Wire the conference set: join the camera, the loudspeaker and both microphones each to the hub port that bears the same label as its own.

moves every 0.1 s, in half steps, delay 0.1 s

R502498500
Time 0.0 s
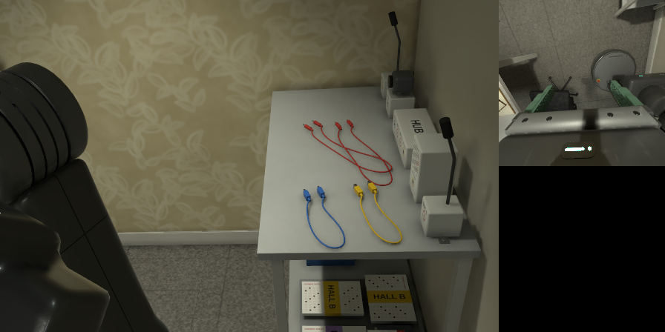C533 R373632404501600500599499485110e439547345

R508498501
R518500504
R535500509502500500500
R553500513504500501500
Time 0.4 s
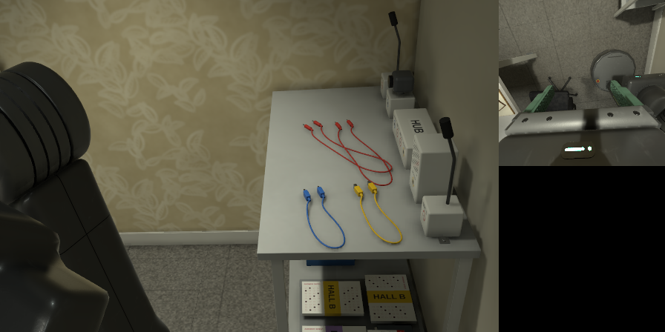C533 R375632405501600500599499485110e440547345

R570498519506500499500
R586498523506500499500
R591498526508500499500
R595498527508500499500
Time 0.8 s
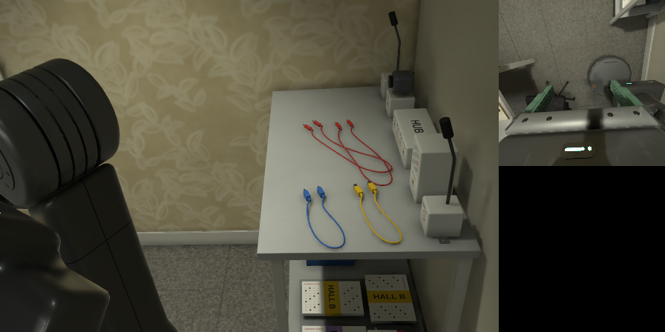C533 R391632410501600504599500485110e448546341

R595500527506500499500
R596500525506500497500
R595498527508500497500
R595498527508500499500
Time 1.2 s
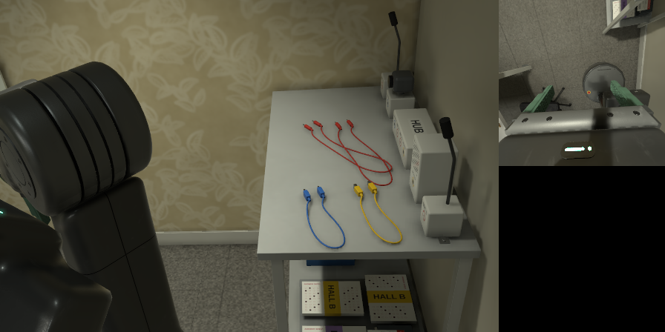C533 R412632416501600509599500485110e456545336

R595500527508500499500
R595500527508500497500
R595498527506500497500
R595498527506500497500
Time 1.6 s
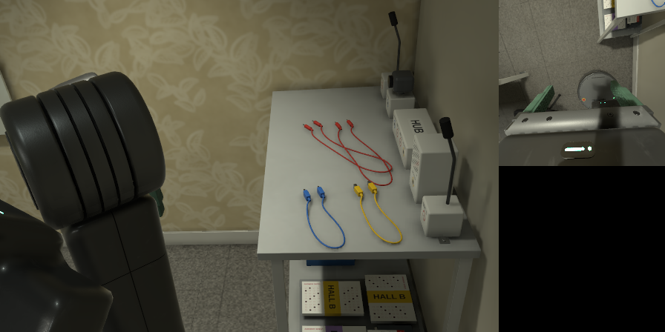C533 R433632422502599515599501485110e460545330

R593498528508500497500
R593500528508500497500
R593500528506500499500
R593500526506502499500
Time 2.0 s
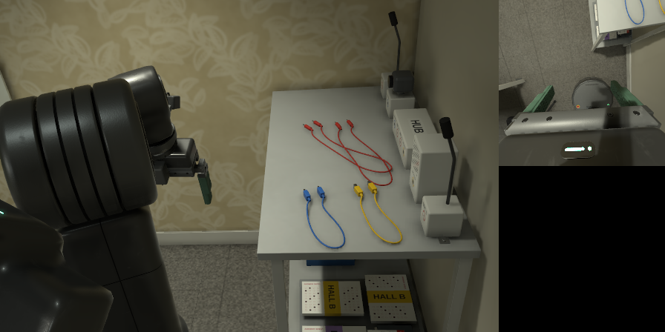C533 R454632428503598520599500486110e460545329

R585498525506502497500
R572498522506500497500
R552498517
R533500510502500498500
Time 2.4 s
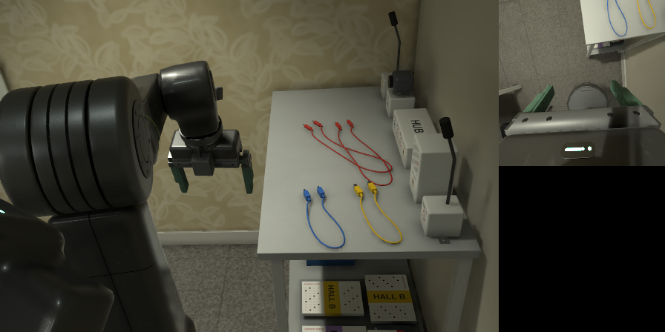C533 R471631433503597524599500485110e459545331

R517500506502500498500
hold
R502498500
hold
hold
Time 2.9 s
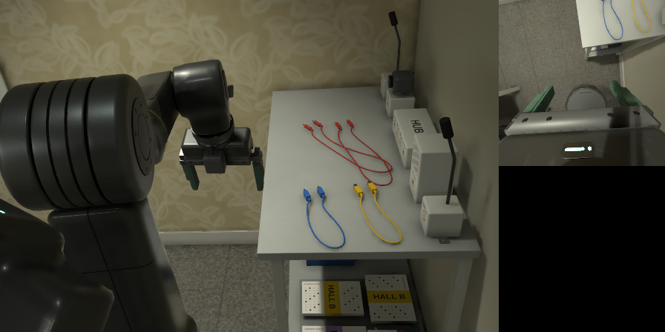C533 R474631434504597525599500485110e459545333

B501501499
B503504496
B506509492
B509514488
B513518484
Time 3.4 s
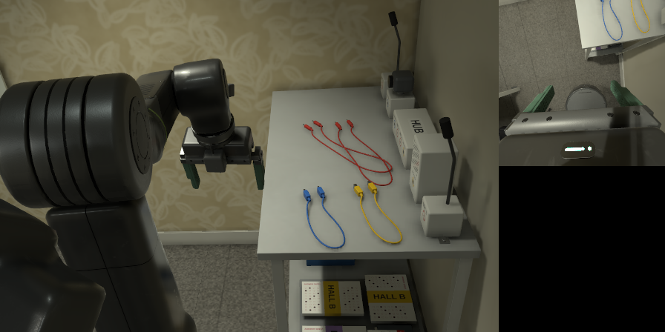C533 R475631435504597526599500484110e457545334

B516522480
B518526477
B521530473
R498500500 B524534470
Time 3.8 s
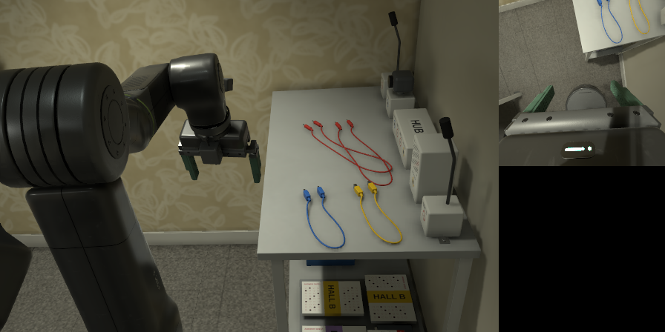C533 R473631442506597525598500478110e450545342

B527537466
B529540463
B531544461
B533547458
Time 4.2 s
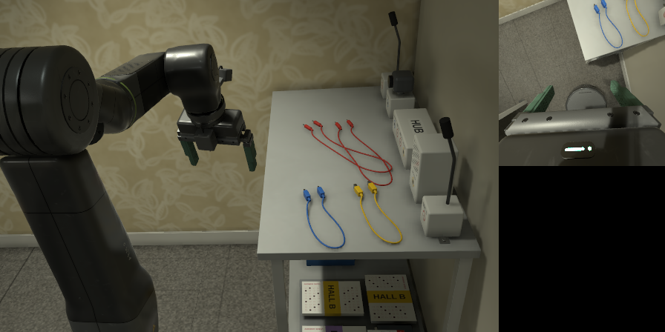C533 R472631454508597525595500468110e439545357

B536549455
B538550453
B539552452
B540555450
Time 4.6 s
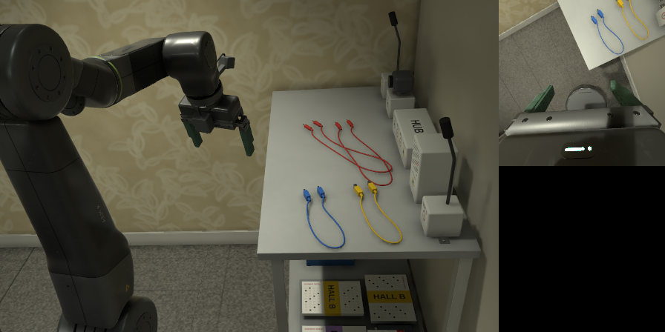C533 R471631470511597523590500456110e426545378

B541557449
B543557448
B544557447
B544558446
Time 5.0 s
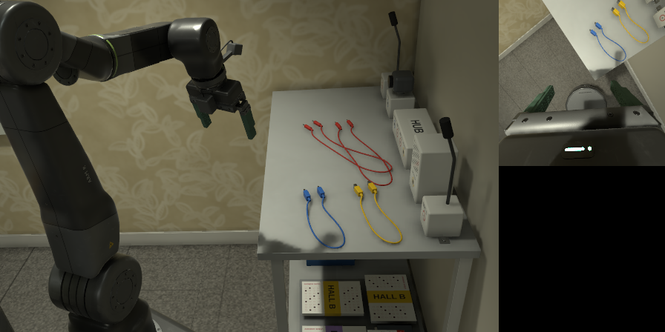C533 R474631488515597521582500442110e415545405

B543559446
B543559446
B543558447
B543557448
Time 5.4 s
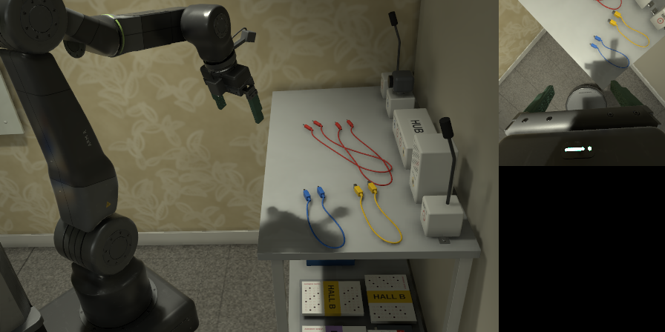C533 R480631507518597518571500430110e408545434

B542555449
B540554450
B539553452
B537551453
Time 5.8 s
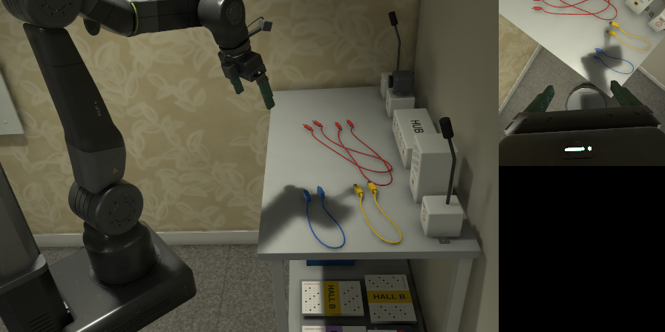C533 R489632523521597515559500419110e406545463

B535548455
B533546458
B532543461
B529540464
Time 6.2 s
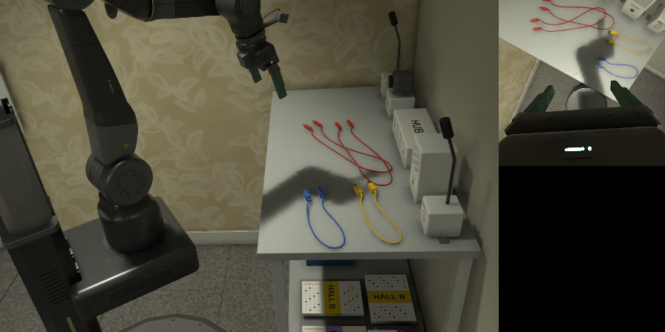C533 R498631536523597512547500412110e408545488

B526537467
B524534470
B521530473
B518526476
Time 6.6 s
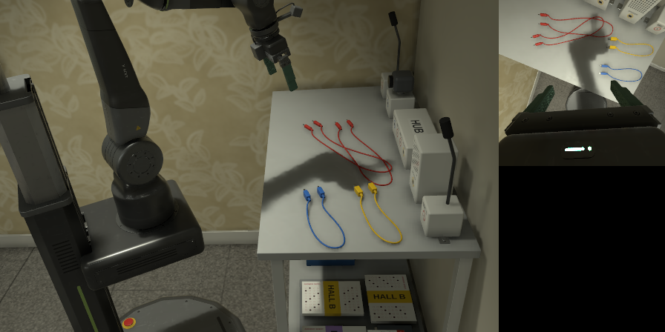C533 R507631546524597510538500407110e412545507

B515521480
B512517485
B509513489
B506509492
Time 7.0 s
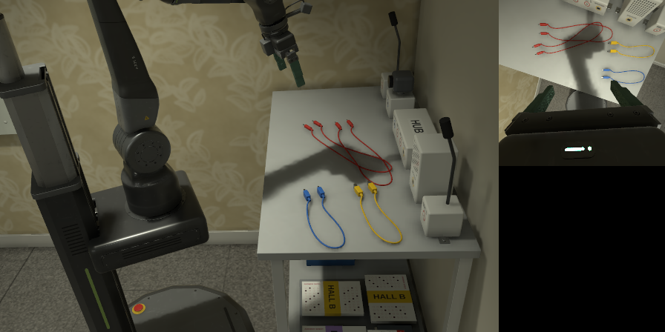C533 R512632550524597508532500405110e415545518

B503505496
B502505496
B503512489
B506525478
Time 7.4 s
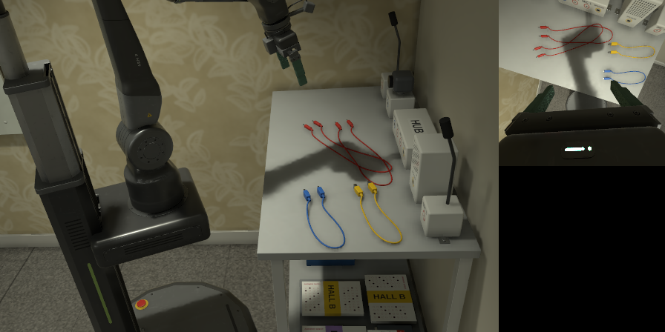C533 R514631551525597508530500405110e416545521

B509537468
B512547460
B514553454
B516558450
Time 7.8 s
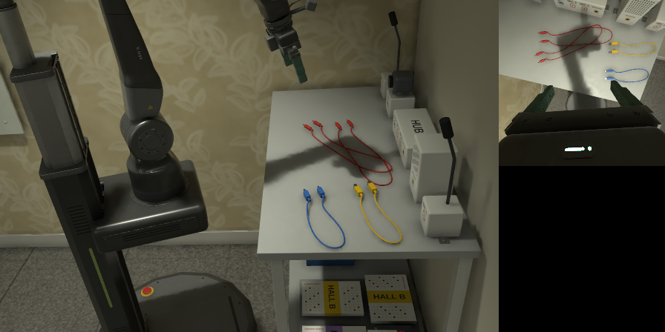C533 R516631556525597506521500402110e415545535

B517560448
B517559448
B515555451
B513549456
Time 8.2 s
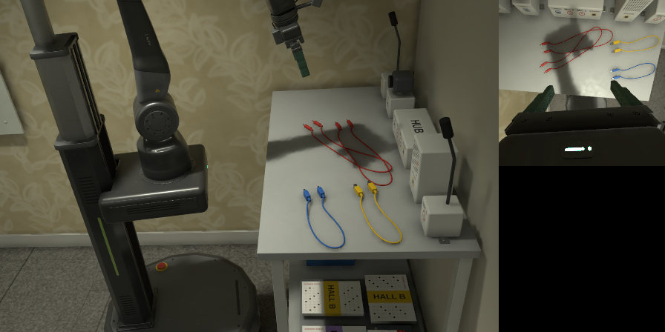C533 R520631565526597501506500400110e418545560

B511541464
B508531473
B505520483
B502508492
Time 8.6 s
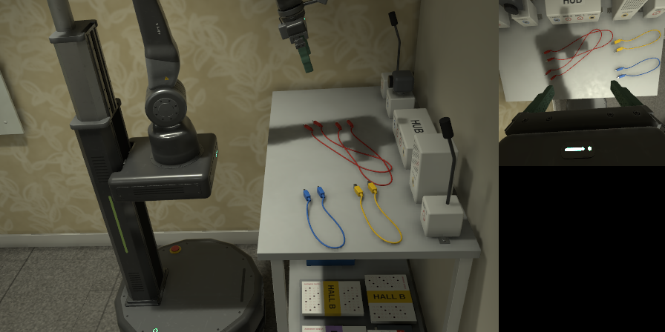C533 R525632570526597498495500400110e422545577

hold
hold
hold
hold
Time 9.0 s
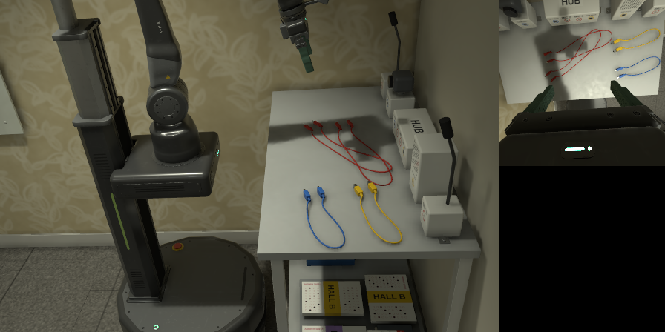C533 R525631570526597498493500400110e423545578

hold
hold
hold
R500508500e500508500
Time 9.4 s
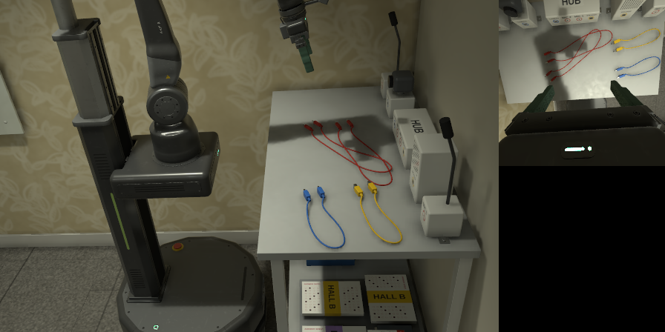C533 R525631571526597498493500400110e423545578

R500520500e500520500
R498534500e500534500
R498544500e500540500
R500550500e504542501
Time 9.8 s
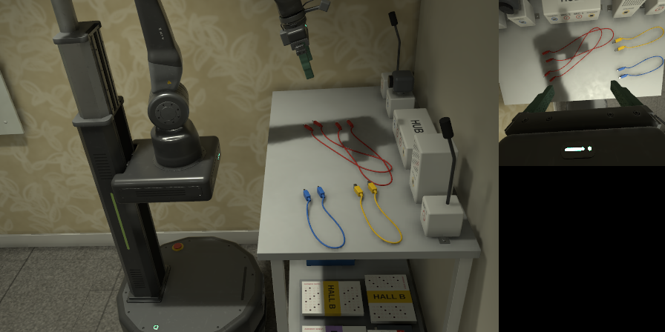C533 R525637571526597498493500400110e423549579

R500548500e504540501
R500540500e500540500
R498538500e498540500
R498538500e498540500
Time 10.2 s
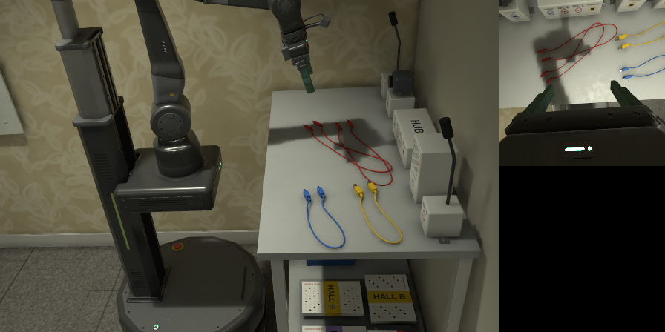C533 R525648571526597498493500400110e424558579

R500538500e500540500
R500538500e500540500
R500538500e500540500
R498538500e500540500
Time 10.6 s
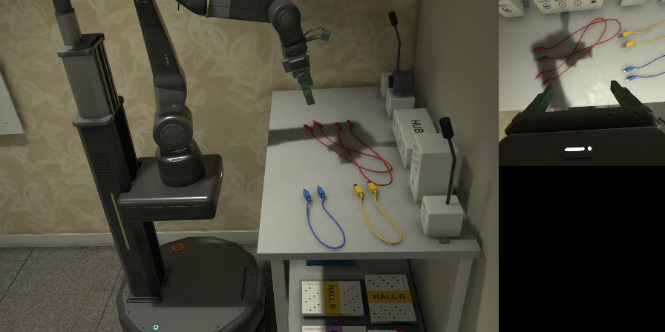C533 R525656571526597498493500400110e424567579

R498536500e498540500
R500528500e496540499
R500514500e496526499
hold
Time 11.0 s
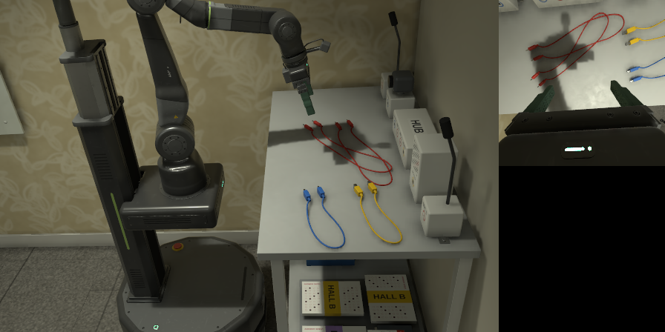C533 R525664571526597498493500400110e423576579

hold
hold
hold
R510502499501500496500
R522502499499500492500
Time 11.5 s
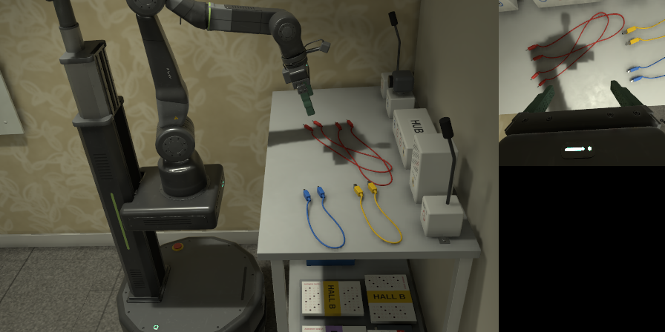C533 R525663571526597498493500400110e423577578

R541506497498500486500
R559508498499500480500
R575512496499500476500
R585512495498500471500
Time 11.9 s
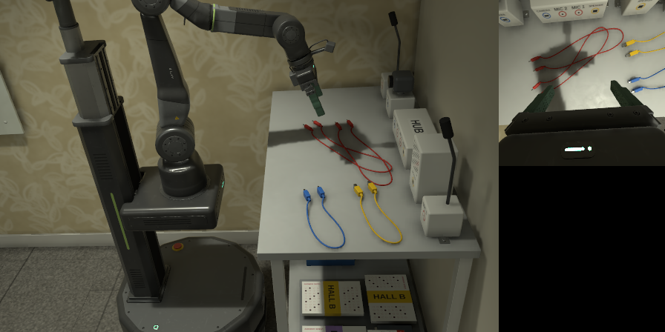C533 R534665570535593497493500400110e427577579

R579510494498500471500
R565508494497500475500
R547506496498502482500
R529504498500500488500
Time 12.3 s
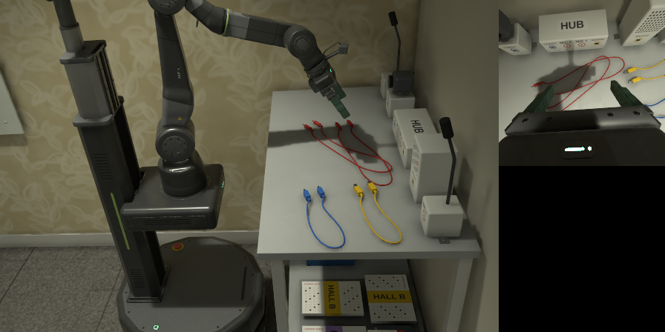C533 R550667569551586496493500400110e437578580

R512500500
hold
hold
hold
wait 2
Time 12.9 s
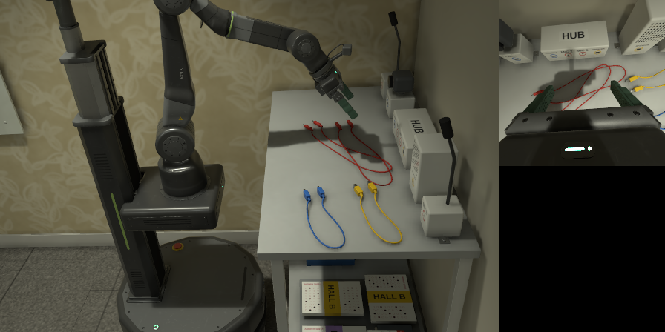C533 R555668569557582496493500400110e440578580

hold
hold
R498498498
hold
R498500500
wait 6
R497502508500492500500
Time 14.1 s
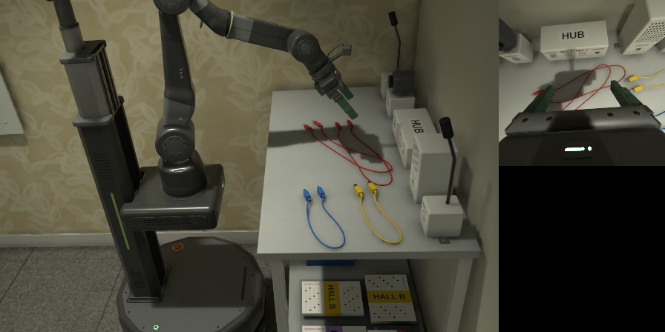C533 R555668569557582496493500400110e439578580

R493508519500482502460
R490516533500466502460
R484522544499450504460
R481526554499440506500
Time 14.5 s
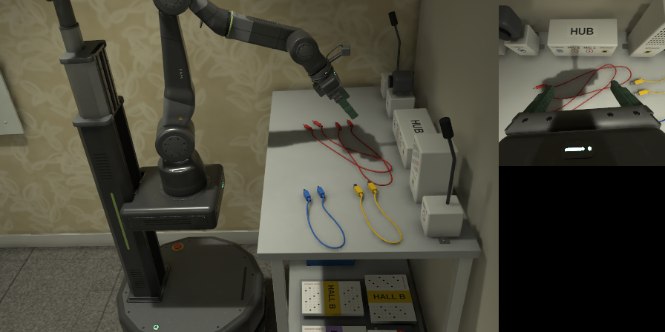C533 R554670573556583504507500400110e439578580

R478528562499434506500
R478528562497432506460
R476528559497432506460
R474530559495430505460
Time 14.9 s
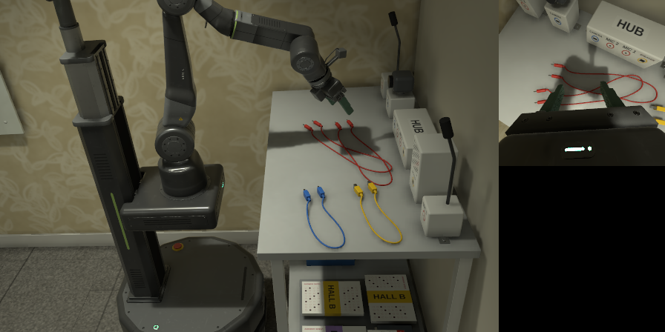C533 R550675584547584525547500412070e443579580

R474528559496430503460
R472528559496432503462
R472528557496432503500
R473530555496432501500
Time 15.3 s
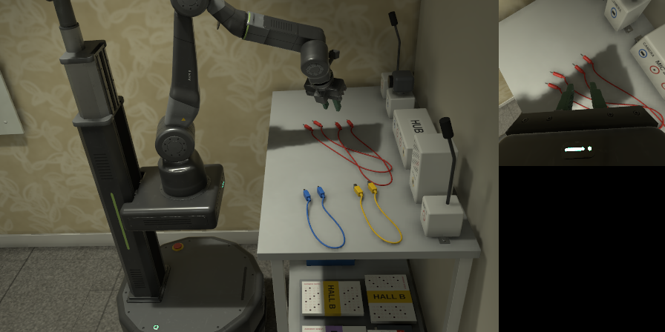C533 R544682599523587543588500453030e451581581

R475530551494432501500
R475532549494432501500
R476534547494434499500
R479534540496442499500
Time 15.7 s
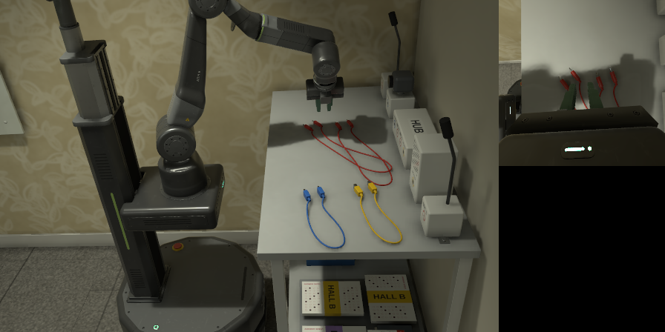C533 R538689611498589545600500503022e461584585

R482532530496452499500
R488524517498466500500
R493516507500480500500
R496508501500492500500
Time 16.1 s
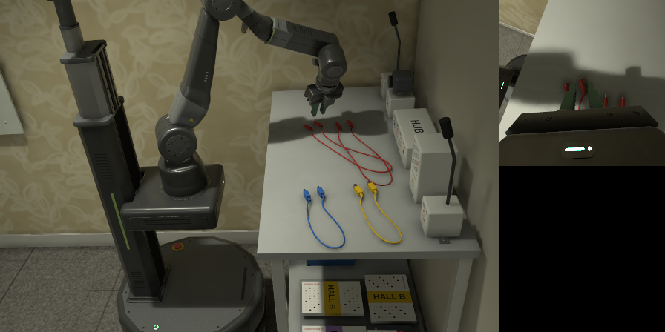C533 R535696617483590539592500540022e469588590

hold
hold
R498498498
hold
hold
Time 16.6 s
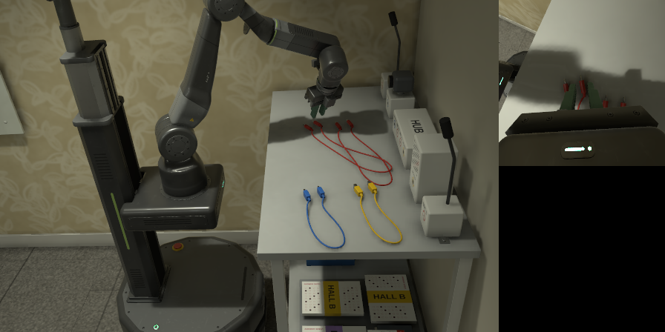C533 R534698618481590538590500543022e470589591

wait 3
R498510502500494498500
R498522502500488498500
R498532502500488498500
R498534502500492500500
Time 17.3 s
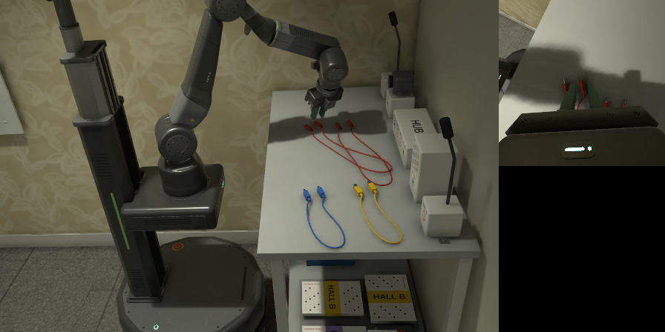C533 R534699618481591538589500546022e472590591

R498528502
R498516500
hold
hold
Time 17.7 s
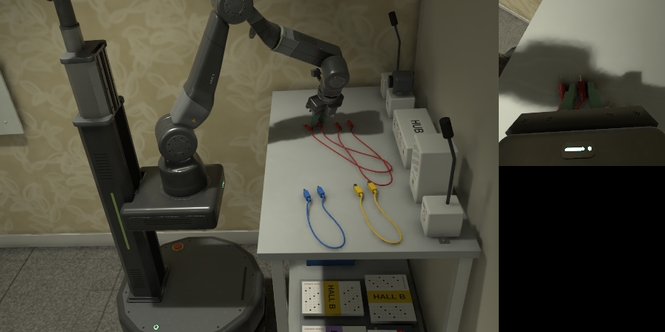C533 R534706618479591537587500550022e476592593

R500500500500500498478
hold
hold
hold
hold
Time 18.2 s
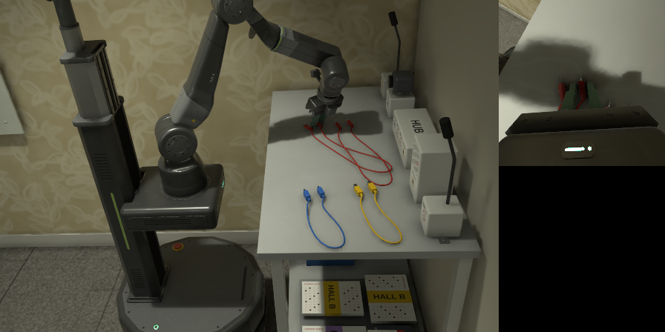C533 R534706618479591537587500550012e476592593

hold
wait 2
R498492500
R500482498500504500500
R505470495500514500500
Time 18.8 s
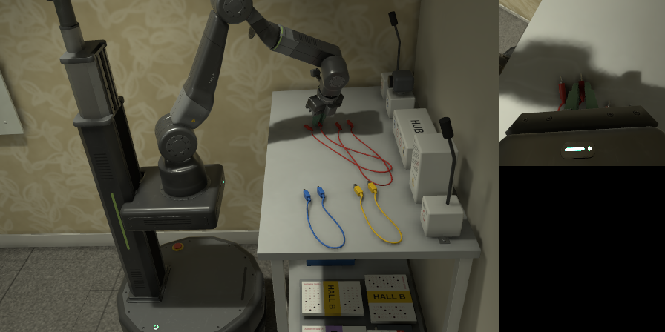C533 R534705618480591537587499549011e475592593

R509460489500526500500
R518454482500542500500
R525456477500554500500
R530462474500560500500
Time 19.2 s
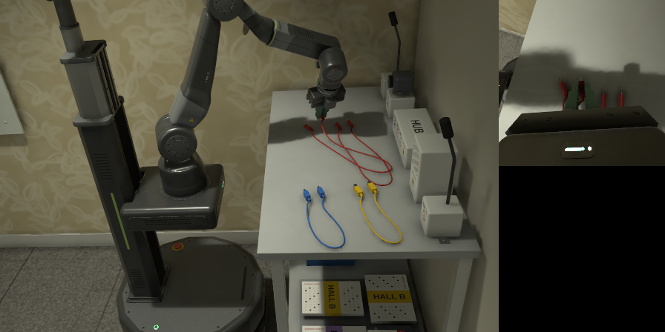C533 R538697615489591541597500526011e470588590

R532468470500562500500
R537478465500560500500
R539488461500560498500
R542496459500562498500
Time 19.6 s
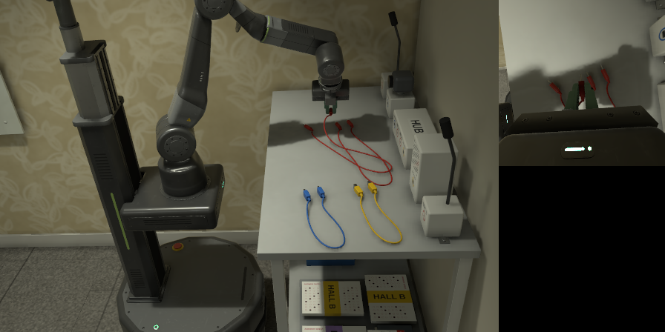C533 R546691608509591541598500480011e464585586

R542498457500562500500
R542498455500562500500
R540498455500562500500
R540498455500562500500
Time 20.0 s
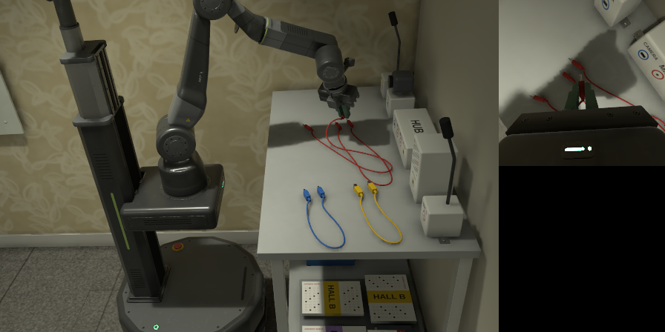C533 R556691599526591533578500437011e463585584

R540500455500562500500
R538502455498562498500
R538506455498562498500
R536510456500560500500
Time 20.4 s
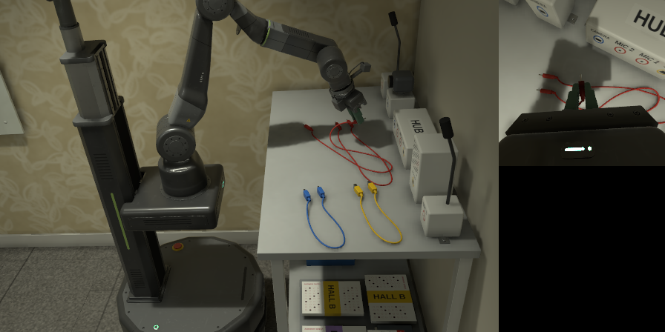C533 R565691589539591516540499409011e465586584

R535514460500558500500
R532520470500550500500
R529522480500538498500
R520518486500526498500
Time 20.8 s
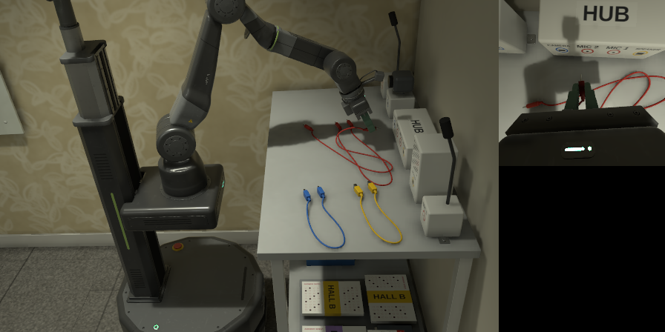C533 R573696581542591500502499400011e471589586

R511510493500514500500
R502504498500506500500
hold
hold
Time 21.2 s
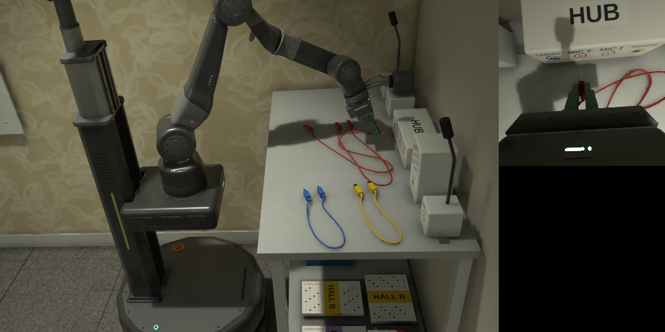C533 R575698580542591496492499400011e475591587

hold
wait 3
R510498497
R523498495
R529500494502500500500
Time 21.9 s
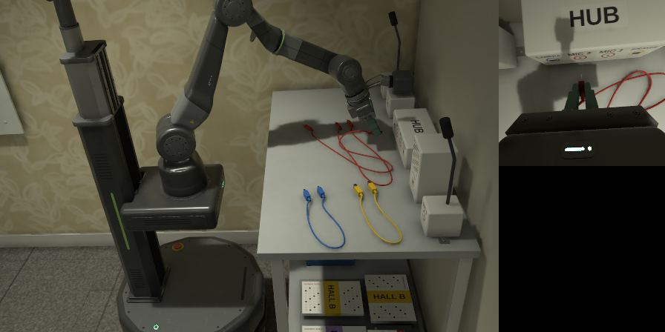C533 R577698580542591496492499400011e476591587

R531498494
R527498495
R522500499
R516498498
